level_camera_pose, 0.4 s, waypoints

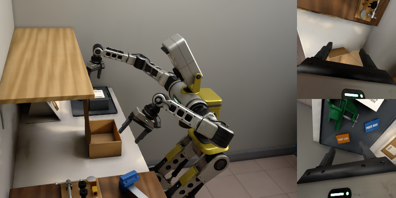R -306 860 2091, -14 98 11, -63 0 -77, 74. L -32 781 1269, -60 79 -15, -76 -62 -20, 85. Base. Camera 1779, 3 43 90, 100 -7 0
R423715773486598511437500423074 L492695567440579485424438480085 B500500500

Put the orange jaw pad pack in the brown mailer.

R422722780488599512433500426074 L492695568440579485424438480085
